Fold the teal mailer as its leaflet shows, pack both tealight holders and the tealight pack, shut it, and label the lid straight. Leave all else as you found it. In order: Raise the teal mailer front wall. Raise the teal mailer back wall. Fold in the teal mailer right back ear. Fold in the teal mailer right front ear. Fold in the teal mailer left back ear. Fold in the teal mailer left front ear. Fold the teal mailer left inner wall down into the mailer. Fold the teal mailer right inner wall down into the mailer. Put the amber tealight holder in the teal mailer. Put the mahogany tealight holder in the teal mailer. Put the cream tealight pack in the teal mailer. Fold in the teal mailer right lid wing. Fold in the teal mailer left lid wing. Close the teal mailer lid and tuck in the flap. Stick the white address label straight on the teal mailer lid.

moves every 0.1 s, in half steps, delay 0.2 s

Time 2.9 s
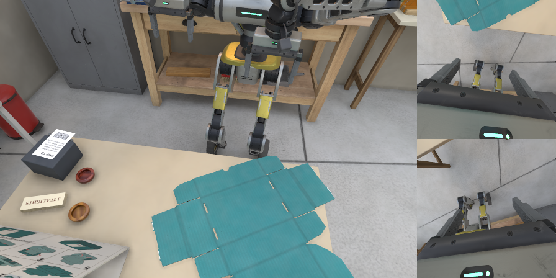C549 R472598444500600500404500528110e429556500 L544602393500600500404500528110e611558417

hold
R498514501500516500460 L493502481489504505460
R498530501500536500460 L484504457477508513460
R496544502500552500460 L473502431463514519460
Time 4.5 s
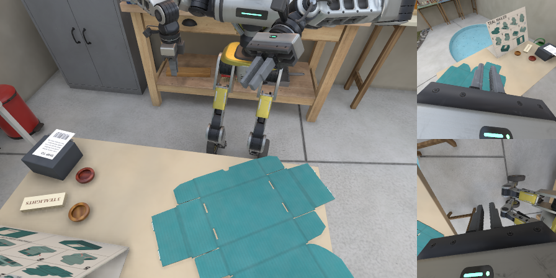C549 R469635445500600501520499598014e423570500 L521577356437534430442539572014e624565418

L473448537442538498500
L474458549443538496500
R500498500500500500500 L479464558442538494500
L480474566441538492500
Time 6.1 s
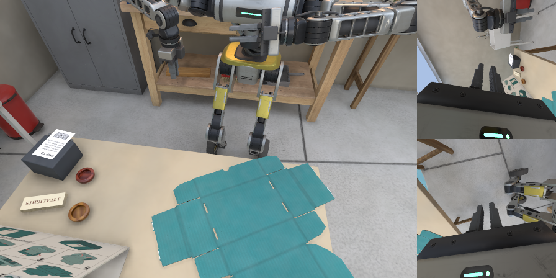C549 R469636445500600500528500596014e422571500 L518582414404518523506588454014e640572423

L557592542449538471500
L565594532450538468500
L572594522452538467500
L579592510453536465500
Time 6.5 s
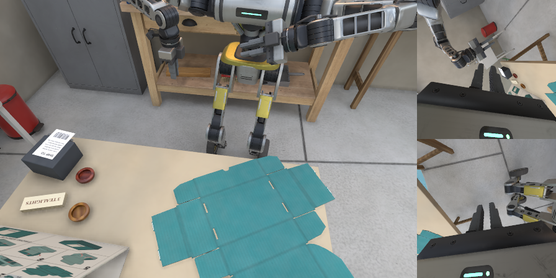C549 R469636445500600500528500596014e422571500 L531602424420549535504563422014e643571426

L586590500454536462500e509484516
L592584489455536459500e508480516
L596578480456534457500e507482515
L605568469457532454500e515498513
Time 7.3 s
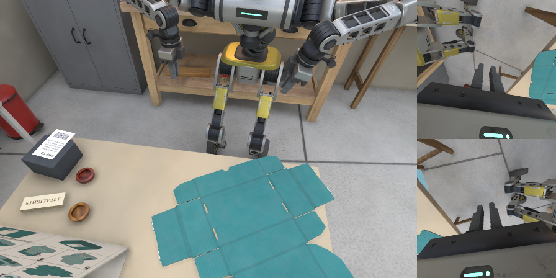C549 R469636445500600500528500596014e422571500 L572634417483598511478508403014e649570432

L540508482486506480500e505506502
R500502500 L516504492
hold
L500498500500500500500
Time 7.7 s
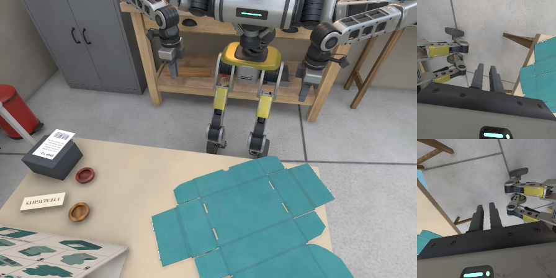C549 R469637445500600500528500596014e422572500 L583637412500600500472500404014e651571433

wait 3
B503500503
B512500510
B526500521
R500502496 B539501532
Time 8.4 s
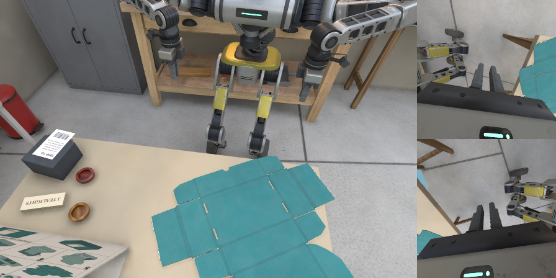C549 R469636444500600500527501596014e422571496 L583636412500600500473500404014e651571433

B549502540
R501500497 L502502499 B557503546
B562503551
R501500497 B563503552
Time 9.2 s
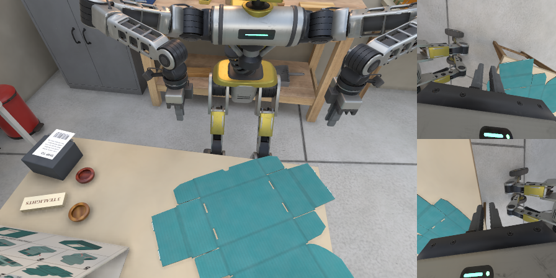C549 R482637381500600500502500600014e423571417 L600637380500600500498500400014e661571417

B526501522
R498498504 L498498502 B512500510
hold
hold
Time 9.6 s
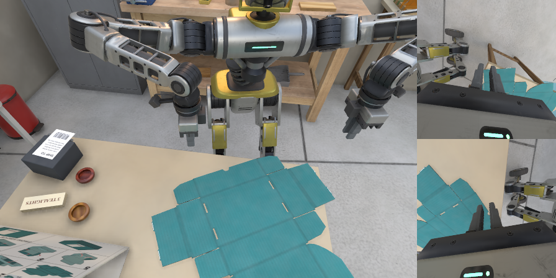C549 R490637361500600500493500600014e427571396 L607637370500600500507500400014e664571413

hold
hold
hold
hold
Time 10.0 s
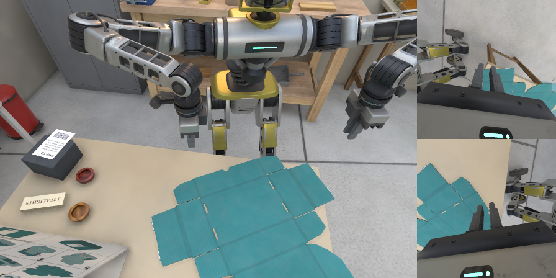C549 R489636362500600500493500600014e427571397 L607636370500600500507500400014e664571413

R488516479500494500500 L480512500500496500500
R472536456500486500500 L456526500500490500500
R456556433500480500500e497536486 L430540500500486500500
R449568418500476500500e500540480 L412550499500482500500
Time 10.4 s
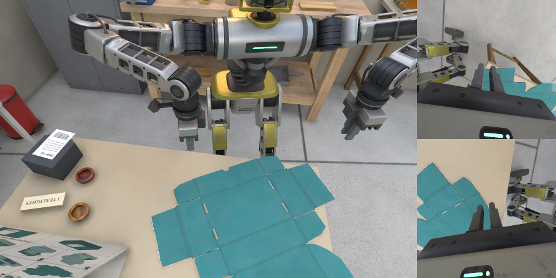C549 R486640358500600500488500599014e427573396 L603639370500600500510500401014e662570409

R446572412500474500500 L402556500500480500500
R449568416500476500500 L402556500500478502500
R461550437498480500500 L406554500500480502500e413502419
R475532460498488500500 L414548499498482502500
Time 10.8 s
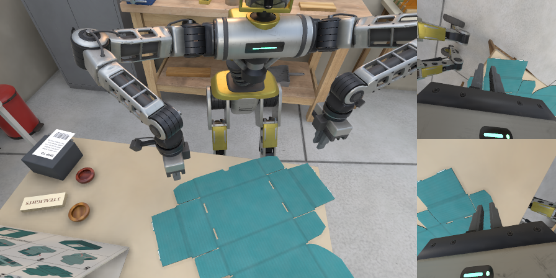C549 R475655340500600501471499596014e428581391 L582651370500600500525500403014e646568389

R488514481498494500500 L436536499498486500500
R498504494 L460522499500492500500
L482510500500496502500
hold
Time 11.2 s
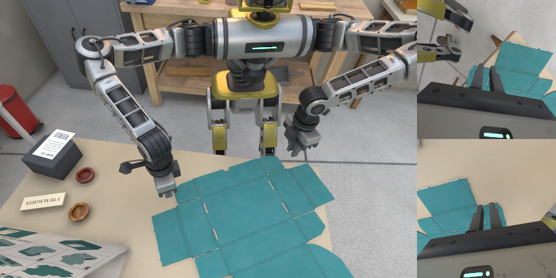C549 R472659334500600500465500594014e429582389 L568659370501600500534500406014e631570378

hold
hold
L500500500
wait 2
R500518500 L500518502
R500536500 L500536504
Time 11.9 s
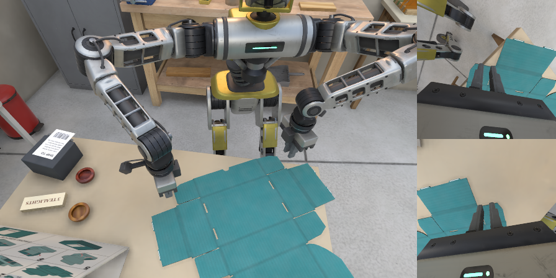C549 R472659334500600500465500594014e429582389 L567659370500600500535500406014e631570378

R500546500 L498546502
R500544500 L498544500
R500536500e501524494 L498536502
R500526500 L500526502
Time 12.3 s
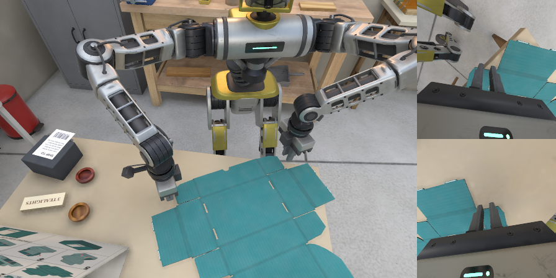C549 R472667335500600500465500594014e430585387 L567667370500600500535500406014e629575375

R500514502 L500512500
L500504500
hold
hold
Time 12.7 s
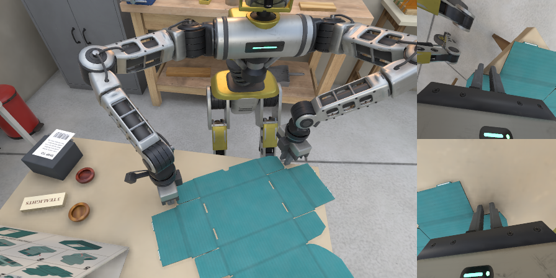C549 R472671335500600499465500594014e430588387 L567671371500600500535500406014e628577374

R506500501 L496502498
R510498503 L492500497
R512498503 L488500495
R515498507 L492500495
R526498522500506500500 L516500495500506500500
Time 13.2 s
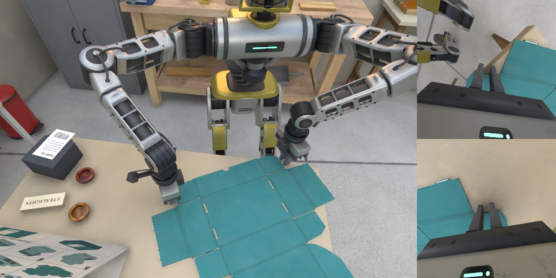C549 R473671335500600500465500594014e431588386 L566671370500600500535500406014e627577374

R543498538502512498500 L540500493500512502500
R559498551502514496500 L557500491498516502500
R565500557502516496500 L564500493498518502500e567512536
R565500557502518496500 L564500493498518502500e572522542
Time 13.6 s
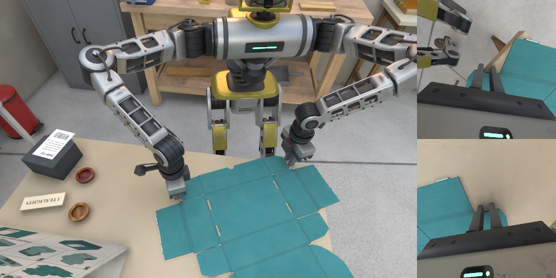C549 R479671342498600499472500596014e431588386 L574671369501600500528500404014e634577377

R565498557502518496500 L559500491500518504500e572528546
R565498557502516496500 L559500491500518502500e564522547
R565500555502516496500 L555500491498518502500e554520546
R556500547502514496500 L544500494498514502500e544522540
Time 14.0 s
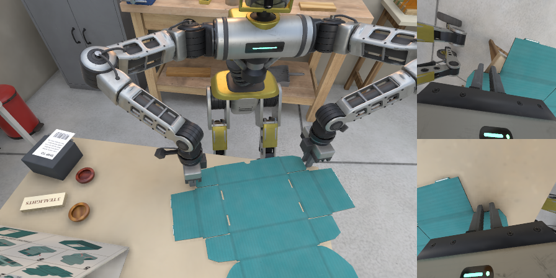C549 R491671353498600499485500599014e433587383 L589671368501600501515500401014e649582387

R545498534502510496500 L532500495498510502500e531516532
R530498520 L514500497500506502500
R517498509 L500500498
hold
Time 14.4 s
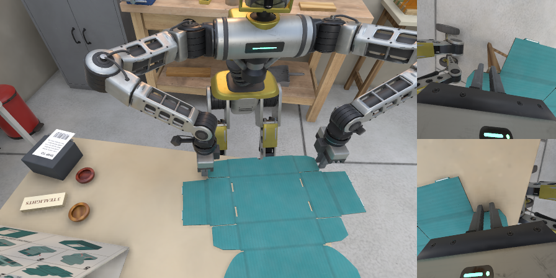C549 R499671360498600500493500600014e437587380 L597671367501600500507500400014e656585394

hold
R510500501
hold
R510498501500500496500
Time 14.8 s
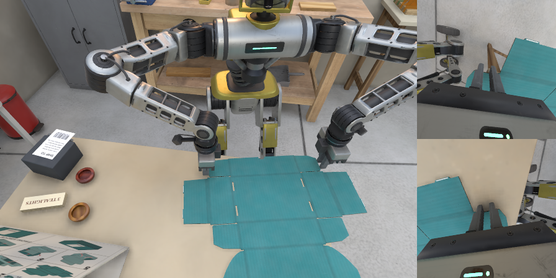C549 R499671360498600500493500600014e437587380 L597671367502600501507500400014e656585393

R510496503500500496526 L494496499498500504486
R509484511 L498478494
R512470523 L497458486501498506500
R535462539496500496500 L482450473503490510500
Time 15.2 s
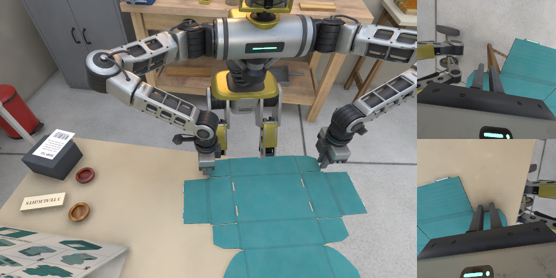C549 R499670361498600500494500600040e436587380 L598669366501600500507500400000e656584394

R562462547492500497500e534476473 L469458462505476514500
R589476537482500498500e576478443 L454478454510462521500
R608494523472500498500 L443496449514450529500
R618504516468500499500 L439504445517444533500
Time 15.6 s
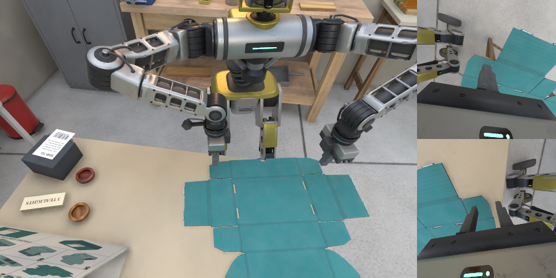C549 R512662370500600492494508599040e444582374 L591661359490599504523506403000e654582393

R622506514466500497500 L439504445515444533500
R622504514466500497500 L439504445515444533500
R615506512468500497500e663518476 L439504445515444533500
R599514506476500496500e630520493 L441504445515444531500
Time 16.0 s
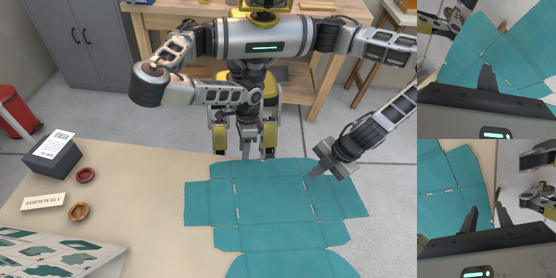C549 R538663373501594467493533594040e477585360 L578662347464593506557527422000e650588387

R576524498484500497500e593524502 L445504446512448529500
R553534489492500499500e561524505 L458516457510462521500
R539536487e534524503 L474530474505476514500
R521524490 L487536489503488508500
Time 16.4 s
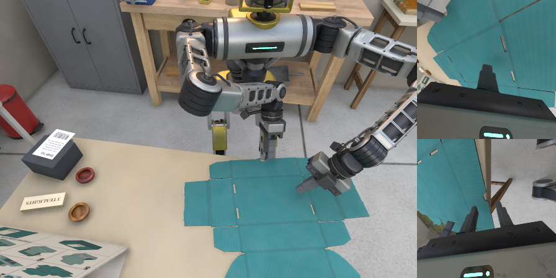C549 R555668373503589455494545589040e500590360 L566664336445584499573547450000e647594384

R506508496 L498536498
R499500490 L502522498
R500498482 L502514500
R501486484 L502512500500500498500
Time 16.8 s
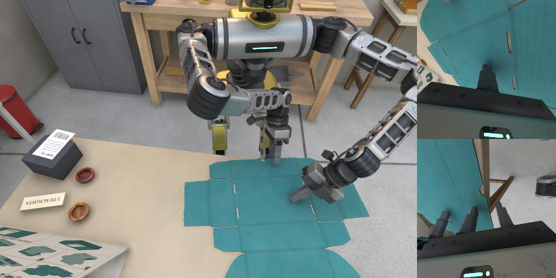C549 R558671371503589455494545589040e501592360 L565669335442581497574550455000e645599383

R501472492
R499466492
R501466490
R501468486
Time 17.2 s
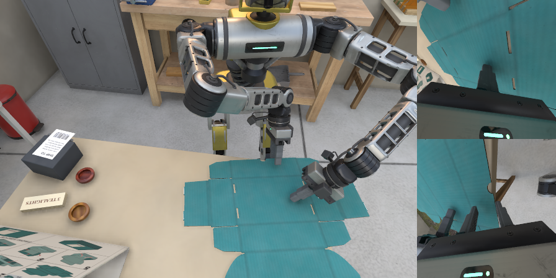C549 R558667369503589455494545589040e500590360 L565669335442581496574550455000e646599383

R500470482
R502472478
R502474474
R502476472
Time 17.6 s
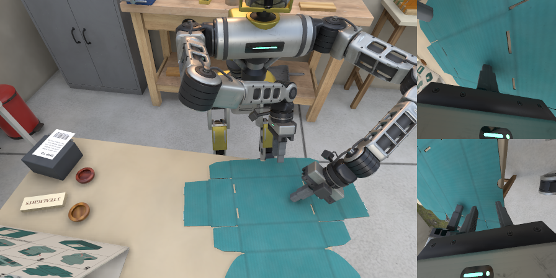C549 R558659365503589455494545589040e496584360 L565669335442581496574551455000e646599383

R502482472
R502500476
R501518484502500500484
R500524502510500501500
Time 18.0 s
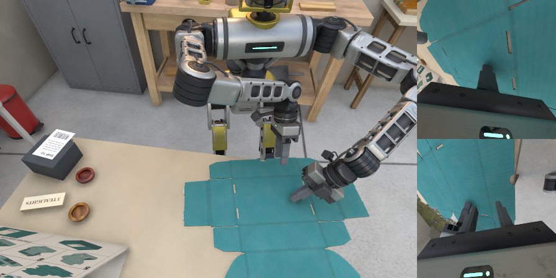C549 R559656359503589455494545589040e494582360 L565669335442581496574551455000e646599383

R500520518516500501465
R499512516512500501500
hold
hold
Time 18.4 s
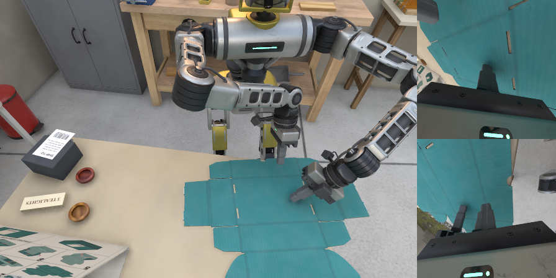C549 R559660361502593462494538592000e493585360 L565669335442581496574551455000e646599383

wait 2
L518492500500500498540
R500500500504500500500 L538470503500500500540
R500496502516500501500 L558448503509498509540
R501494506530500501500 L568436502520494522516
